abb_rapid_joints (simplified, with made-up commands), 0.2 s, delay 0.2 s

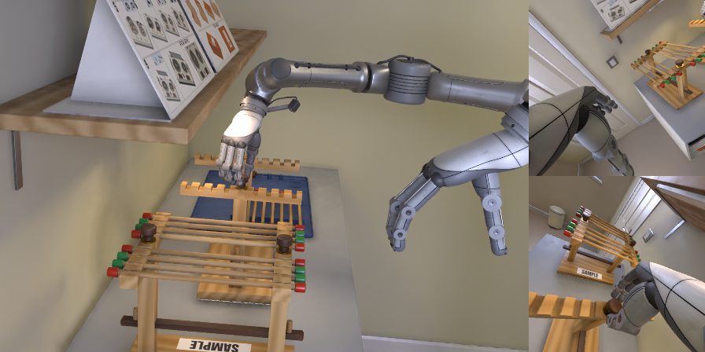R joints 84 41 -71 48 116 -65 -47, 829 -200 309, 0 0 -100, 41 91 0, 31, tips 15 27 134, 25 75 136, 6 74 135, -11 75 132. L joints 22 85 8 130 80 -89 46, 520 431 460, 0 0 -100, -100 0 0, 104, tips 9 10 133, 25 -112 135, 6 -113 135, -11 -113 131. Torso joints 891. Base. Camera 716 1145 755, 4 -95 -31, -100 -7 6
T_ROB_R: MoveAbsJ [84.4,40.8,-70.7,48.4,116.4,-64.9,-46.8], v10, fine, tool0;
T_ROB_R: g_MoveTo 31.0;
T_ROB_R: Set_thumb [14.7,27.3,133.9];
T_ROB_R: Set_index [24.7,74.6,135.7];
T_ROB_R: Set_middle [6.3,74.4,135.4];
T_ROB_R: Set_ring [-11.3,74.8,131.7];
T_ROB_L: MoveAbsJ [22.2,85.5,8.3,130.5,79.5,-88.9,45.6], v10, fine, tool0;
T_ROB_L: g_MoveTo 103.7;
T_ROB_L: Set_thumb [8.8,9.9,133.1];
T_ROB_L: Set_index [24.9,-112.5,134.8];
T_ROB_L: Set_middle [6.5,-112.6,135.3];
T_ROB_L: Set_ring [-11.4,-113.3,131.3];
Set_torso [890.9];
Set_base [0.0,0.0,0.0];

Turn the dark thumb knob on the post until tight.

T_ROB_R: MoveAbsJ [84.5,40.4,-70.3,47.4,116.6,-65.7,-47.8], v20, fine, tool0;
T_ROB_R: g_MoveTo 30.8;
T_ROB_R: Set_thumb [15.2,27.1,134.0];
T_ROB_R: Set_index [25.4,74.8,135.7];
T_ROB_R: Set_middle [6.3,73.8,135.4];
T_ROB_R: Set_ring [-11.3,74.5,131.6];
T_ROB_L: MoveAbsJ [22.2,85.5,8.2,130.4,79.5,-88.9,45.6], v10, fine, tool0;
